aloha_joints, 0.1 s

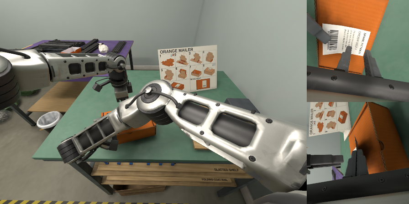R joints 79 -24 -124 63 -127 113 26, 459 16 109, 60 -70 -39, -56 -1 -83, 0. L joints 96 1 -115 56 -70 73 -38, 538 6 137, 0 0 -100, 100 2 0, 28. Torso joints 463. Base. Head -15 43. Camera 120 -21 522, 71 -19 -68, -26 -97 0
[1.682, 0.013, -2.012, 0.972, -1.221, 1.279, -0.665, 0.26, 1.387, -0.415, -2.161, 1.108, -2.222, 1.972, 0.452, 0.00, 0.463, 0.000, 0.000, 0.000, -0.263, 0.743]

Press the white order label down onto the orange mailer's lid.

[1.638, 0.021, -2.042, 1.019, -1.252, 1.215, -0.624, 0.26, 1.347, -0.412, -2.154, 1.090, -2.261, 1.976, 0.449, 0.00, 0.464, 0.000, 0.000, 0.000, -0.263, 0.743]
